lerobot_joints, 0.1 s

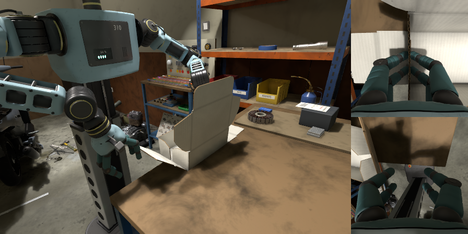R joints 86 72 -120 132 -107 47 -20, 330 -174 924, 5 35 -93, -16 -92 -36, 58, tips 19 -37 131, 19 37 131, -19 37 131, -19 -37 131. L joints 33 57 -62 119 -139 71 -42, 429 206 889, 30 -6 -95, -18 -98 0, 0, tips 17 7 131, 19 -7 129, -19 -7 129, -19 7 129. Torso joints 796. Base. Camera 742 -449 1257, -56 73 -39, 80 59 -6
{"right_j1.pos": 86.2, "right_j2.pos": 72.0, "right_j3.pos": -119.8, "right_j4.pos": 131.5, "right_j5.pos": -106.5, "right_j6.pos": 46.7, "right_j7.pos": -19.5, "right_grip.pos": 51, "right_thumb_x.pos": 19.0, "right_thumb_y.pos": -36.9, "right_thumb_z.pos": 131.3, "right_index_x.pos": 18.6, "right_index_y.pos": 36.8, "right_index_z.pos": 130.9, "right_middle_x.pos": -18.6, "right_middle_y.pos": 36.8, "right_middle_z.pos": 131.1, "right_ring_x.pos": -18.6, "right_ring_y.pos": -36.9, "right_ring_z.pos": 131.0, "left_j1.pos": 32.7, "left_j2.pos": 57.4, "left_j3.pos": -62.0, "left_j4.pos": 118.5, "left_j5.pos": -138.6, "left_j6.pos": 71.4, "left_j7.pos": -41.7, "left_grip.pos": 0, "left_thumb_x.pos": 17.4, "left_thumb_y.pos": 6.6, "left_thumb_z.pos": 131.0, "left_index_x.pos": 18.6, "left_index_y.pos": -7.2, "left_index_z.pos": 129.3, "left_middle_x.pos": -18.6, "left_middle_y.pos": -6.8, "left_middle_z.pos": 129.3, "left_ring_x.pos": -18.6, "left_ring_y.pos": 6.6, "left_ring_z.pos": 129.1, "t1.pos": 796.0, "forward.pos": 0.0, "left.pos": 0.0, "turn_left.pos": 0.0}

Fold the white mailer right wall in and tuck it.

{"right_j1.pos": 84.9, "right_j2.pos": 72.4, "right_j3.pos": -117.6, "right_j4.pos": 131.9, "right_j5.pos": -101.6, "right_j6.pos": 38.5, "right_j7.pos": -23.3, "right_grip.pos": 51, "right_thumb_x.pos": 19.0, "right_thumb_y.pos": -36.9, "right_thumb_z.pos": 131.3, "right_index_x.pos": 18.6, "right_index_y.pos": 37.3, "right_index_z.pos": 130.6, "right_middle_x.pos": -18.6, "right_middle_y.pos": 36.7, "right_middle_z.pos": 130.5, "right_ring_x.pos": -18.6, "right_ring_y.pos": -36.8, "right_ring_z.pos": 130.6, "left_j1.pos": 32.6, "left_j2.pos": 57.3, "left_j3.pos": -62.0, "left_j4.pos": 118.4, "left_j5.pos": -138.7, "left_j6.pos": 71.2, "left_j7.pos": -41.7, "left_grip.pos": 0, "left_thumb_x.pos": 17.4, "left_thumb_y.pos": -3.4, "left_thumb_z.pos": 126.7, "left_index_x.pos": 18.6, "left_index_y.pos": 7.2, "left_index_z.pos": 121.8, "left_middle_x.pos": -18.6, "left_middle_y.pos": 10.8, "left_middle_z.pos": 119.3, "left_ring_x.pos": -18.6, "left_ring_y.pos": -10.9, "left_ring_z.pos": 119.2, "t1.pos": 795.8, "forward.pos": 0.1, "left.pos": 0.0, "turn_left.pos": 0.0}
